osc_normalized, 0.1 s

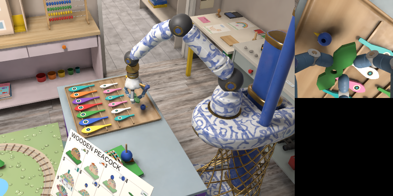R 417 -291 86, -4 6 -100, 100 4 -3, 32, tips 0 -26 133, 21 13 132, -20 11 132. Base. Camera 836 959 1140, -29 -73 -62, -94 35 2

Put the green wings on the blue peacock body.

[0.076, 0.147, 0.042, 0.025, 0.005, 0.024, 0.76, 0.000, 0.000, 0.000, 0.000, 0.000, 0.000, 0.000, 0.000, 0.000, 0.000, 0.000, 0.000]
